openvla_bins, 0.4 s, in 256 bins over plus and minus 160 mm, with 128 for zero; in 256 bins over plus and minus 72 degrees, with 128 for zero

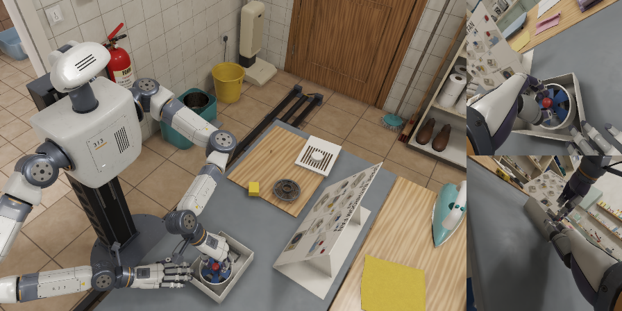R -220 419 1191, 41 57 71, 90 -39 -20, 30, tips 55 104 74, 27 143 96, 4 154 101, -18 145 98, -40 123 85. L -57 357 1148, -2 69 72, -98 -17 13, 30, tips 15 -24 124, 24 -69 126, 6 -69 125, -10 -40 66, -21 -39 59. Base. Camera 1156, 2 -68 -74

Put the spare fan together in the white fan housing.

128 128 128 128 128 128 40 128 128 128 127 129 127 128 128 128 128 128 128 128 128 128 128 128 128 128 115 113 39 128 124 128 128 134 128 128 133 128 128 128 128 128 128 128 128 128 128
